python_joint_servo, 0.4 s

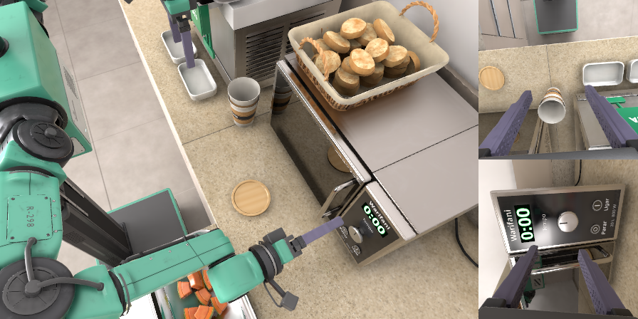R joints 40 105 -73 111 100 24 -90, 517 -483 166, 98 7 -19, -19 15 -97, 60. L joints 125 19 -90 99 124 -96 82, 393 -17 301, 0 0 -100, 0 100 0, 80. Torso joints 875. Camera 275 -586 791, 20 45 -87, 91 -42 -1
right.servo_j([0.694, 1.828, -1.282, 1.941, 1.747, 0.423, -1.570])
right.gripper.move(0.060)
left.servo_j([2.179, 0.332, -1.567, 1.732, 2.172, -1.672, 1.432])
left.gripper.move(0.080)
torso.move(0.875)

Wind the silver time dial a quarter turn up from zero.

right.servo_j([0.664, 1.744, -1.322, 1.811, 1.731, 0.530, -1.594])
left.servo_j([2.181, 0.337, -1.565, 1.740, 2.176, -1.672, 1.435])
